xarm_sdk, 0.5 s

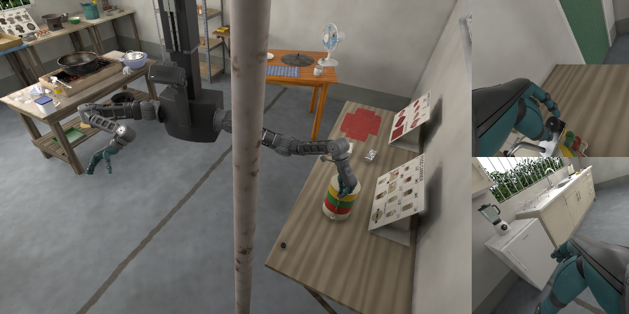R 504 -287 297, 81 17 -55, 13 -98 -12, 96, tips 15 -12 123, 21 106 124, 4 106 125, -13 107 122. L 296 850 237, 0 0 -100, -75 -66 0, 4, tips 1 -32 125, 29 -59 126, 7 -44 70, -10 -41 63. Base. Camera 1248 593 1219, -72 -19 -66, -25 97 -1
right.set_servo_cartesian([503.6, -286.6, 297.0, -167.5, -55.4, -3.0])
right.set_gripper_position(850)
right.move_thumb(15.0, -12.0, 123.1)
right.move_index(21.1, 105.7, 124.2)
right.move_middle(4.0, 106.2, 125.3)
right.move_ring(-12.5, 106.7, 121.6)
left.set_servo_cartesian([295.9, 850.2, 237.4, -179.9, 0.3, -48.6])
left.set_gripper_position(37)
left.move_thumb(1.3, -32.4, 124.9)
left.move_index(28.6, -58.7, 125.8)
left.move_middle(6.6, -44.4, 70.0)
left.move_ring(-10.0, -41.2, 62.9)
base.move(0.0, 0.0, 0.0)

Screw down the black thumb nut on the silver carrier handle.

right.set_servo_cartesian([503.7, -286.3, 297.0, -167.5, -55.4, -3.1])
left.set_servo_cartesian([296.2, 851.0, 236.9, -179.8, 0.3, -48.7])
left.set_gripper_position(152)
left.move_thumb(13.2, -24.1, 124.5)
left.move_index(17.0, -68.9, 125.7)
left.move_middle(6.6, -44.5, 69.4)
left.move_ring(-10.0, -41.2, 63.0)
